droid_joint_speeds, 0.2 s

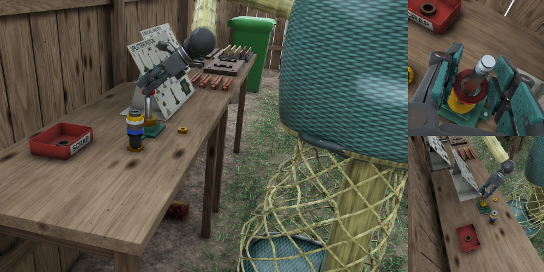R joints 103 11 72 126 -141 -75 104, 591 220 968, 69 33 -64, 43 -90 0, 41. Torso joints 630. Base. Camera -53 1209 1304, 36 -84 -40, -91 -42 6

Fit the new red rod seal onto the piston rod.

[-0.07, -0.02, -0.08, -0.03, -0.11, 0.01, 0.04, 0.72, 0.000, 0.000, 0.000, 0.00]
